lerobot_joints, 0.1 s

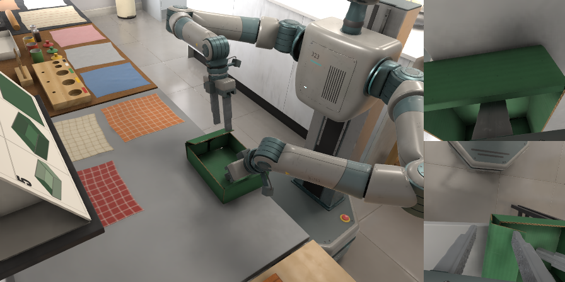R joints 96 45 -87 127 99 -79 88, 479 -125 874, 3 26 -97, 9 96 26, 62. L joints 89 38 -97 106 106 -52 -35, 570 32 799, -5 -58 -81, 100 -10 1, 0. Torso joints 548. Base. Camera 1086 564 1549, -49 -60 -64, -79 61 4
{"right_j1.pos": 96.1, "right_j2.pos": 45.1, "right_j3.pos": -86.5, "right_j4.pos": 127.0, "right_j5.pos": 98.5, "right_j6.pos": -78.6, "right_j7.pos": 87.9, "right_grip.pos": 48, "left_j1.pos": 89.3, "left_j2.pos": 38.4, "left_j3.pos": -97.3, "left_j4.pos": 106.4, "left_j5.pos": 106.3, "left_j6.pos": -51.6, "left_j7.pos": -35.2, "left_grip.pos": 0, "t1.pos": 547.9, "forward.pos": 0.0, "left.pos": 0.0, "turn_left.pos": 0.0}

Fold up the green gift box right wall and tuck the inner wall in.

{"right_j1.pos": 95.4, "right_j2.pos": 44.1, "right_j3.pos": -86.8, "right_j4.pos": 123.8, "right_j5.pos": 98.1, "right_j6.pos": -78.7, "right_j7.pos": 85.6, "right_grip.pos": 43, "left_j1.pos": 89.0, "left_j2.pos": 38.0, "left_j3.pos": -97.7, "left_j4.pos": 106.2, "left_j5.pos": 105.8, "left_j6.pos": -51.5, "left_j7.pos": -35.0, "left_grip.pos": 0, "t1.pos": 547.3, "forward.pos": -0.1, "left.pos": 0.1, "turn_left.pos": 0.0}
